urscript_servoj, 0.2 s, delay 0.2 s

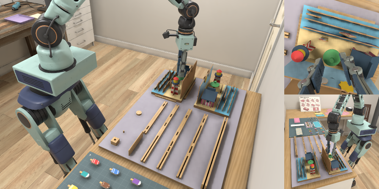R joints -35 40 5 92 -6 50 13, 457 330 120, 1 -2 -100, -50 86 -3, 36. Torso joints 374. Base. Camera 718 -564 662, -37 71 -60, 88 47 1
servoj([-0.6104, 0.6921, 0.0857, 1.5972, -0.1041, 0.8657, 0.2195])
rq_move(188)
set_torso([0.374])
set_base([0.000, 0.000, 0.0000])

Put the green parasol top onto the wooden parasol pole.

servoj([-0.6053, 0.5747, 0.0952, 1.6339, -0.0937, 0.9457, 0.2159])
